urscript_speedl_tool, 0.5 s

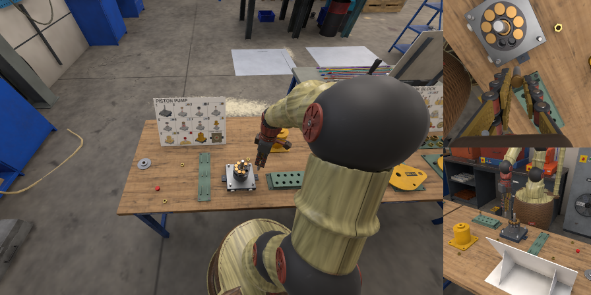R 187 696 456, 1 100 0, 40 -1 92, 17. Base. Camera 1734, 0 79 61, 100 0 0

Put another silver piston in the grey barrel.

speedl(in_tool([0.087, -0.046, -0.021, -0.01, 0.00, -0.10]), a=5)
rq_move(236)
set_base([0.000, 0.000, 0.000])
